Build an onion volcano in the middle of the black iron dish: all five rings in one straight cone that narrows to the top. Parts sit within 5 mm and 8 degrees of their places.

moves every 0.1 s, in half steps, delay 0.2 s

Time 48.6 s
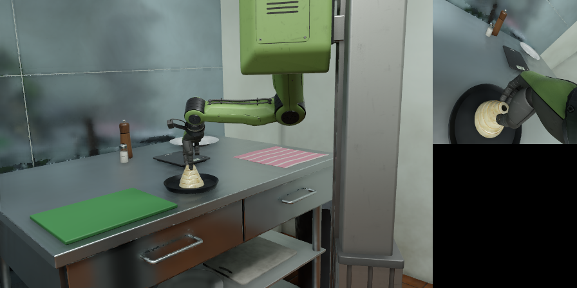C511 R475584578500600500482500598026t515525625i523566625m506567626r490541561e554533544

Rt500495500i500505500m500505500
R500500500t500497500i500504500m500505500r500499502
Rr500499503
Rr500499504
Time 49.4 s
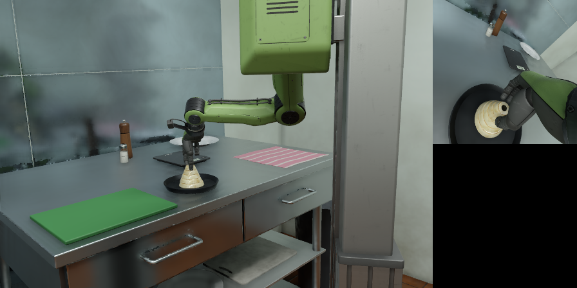C511 R475584578500600500482500598038t514520625i523573625m506574626r490540565e554533544

R500486500500508500500t500497500i500503500m500503500
R498470498500514500500t500488500i500512500m500511500
R491450496500520500500t500480500i500520500m500519500
R486436491500520500500i500517499m500517499
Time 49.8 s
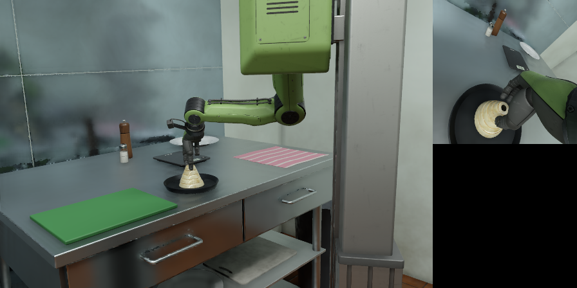C511 R475583578500600500484500599039t515520625i524574626m506574626r490540566e553533544

R470430482500504500500t500490499
R457436472500484500500
R450448468500472500500m500501500
R452462469500468500500t500499500
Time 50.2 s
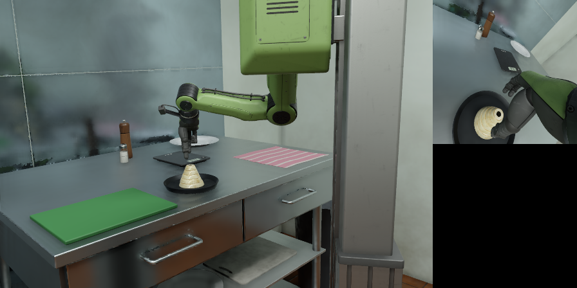C511 R471571577500600500494500600077t515501625i524593625m506594625r490540566e547533546

R460474476500472500500
R469484480500480500500
R483492489500490500500
hold
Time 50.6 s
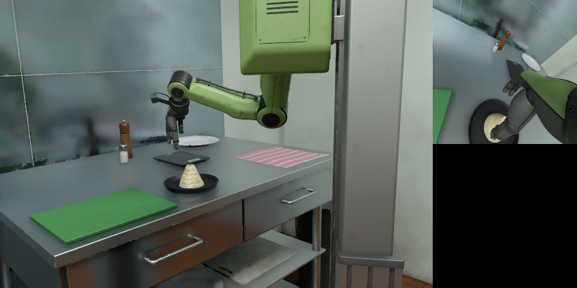C511 R462562571500600500474500597080t515499624i524594625m506595625r490540566e540535544

R500500498
hold
hold
hold
hold
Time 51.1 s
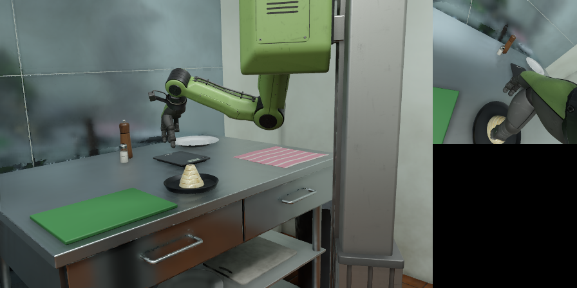C511 R460561569500600500470500595080t515499624i524594625m506595625r490540566e539536543

R500502498500500500500
hold
hold
hold
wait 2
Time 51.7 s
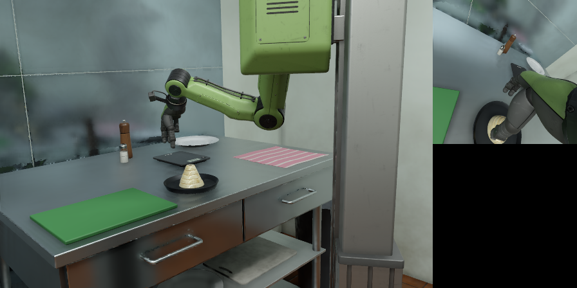C511 R460561569500600500470500595080t515499624i524594625m506595625r490540566e539536543

hold
hold
hold
hold
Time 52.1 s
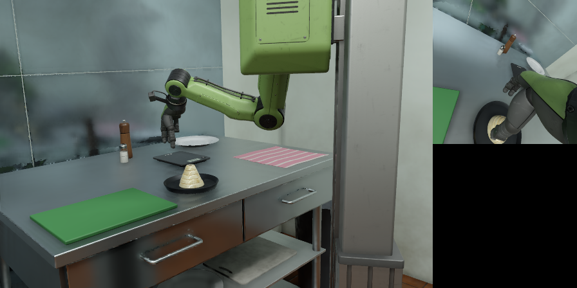C511 R460561569500600500470500595080t515499624i524594625m506595625r490540566e539536543

hold
hold
hold
hold
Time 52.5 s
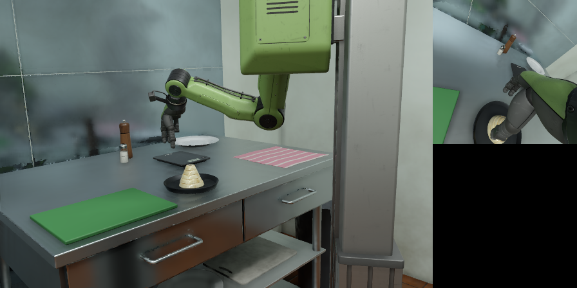C511 R460561569500600500470500595080t515499624i524594625m506595625r490540566e539536543

done
